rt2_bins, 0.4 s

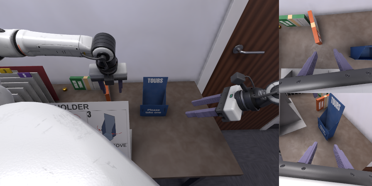R 521 92 928, -5 67 -74, 100 7 0, 60. L 377 420 937, 18 28 -94, 75 -66 -6, 60. Base. Head 40 45. Camera 132 52 1342, 54 45 -71, 64 -77 0

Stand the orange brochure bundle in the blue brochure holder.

0 128 128 128 128 128 128 136 124 167 103 147 97 145 136 128 128 128 128 128
